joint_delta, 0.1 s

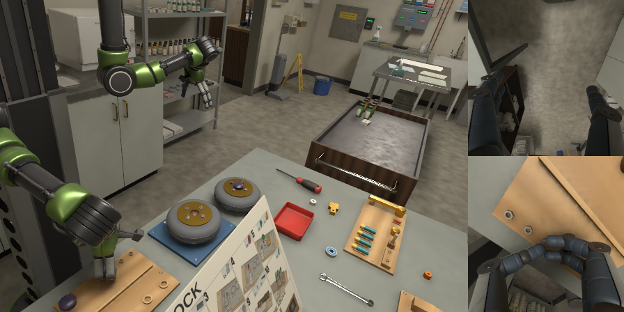R joints -1 1 79 30 -106 51, 407 -160 10, 0 0 -100, 67 -74 0, 0, tips 0 -10 128, 12 8 131, -12 4 129. L joints 63 -8 118 -43 -111 -86, 166 550 193, 4 13 -99, -98 17 -1, 126, tips 0 75 145, 12 -74 147, -12 -74 147. Torso joints 845. Base. Camera 837 -486 648, -35 79 -50, 88 46 12

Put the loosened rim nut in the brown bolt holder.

R500500500500500500505t500496500i500505500m500505500 B500500500
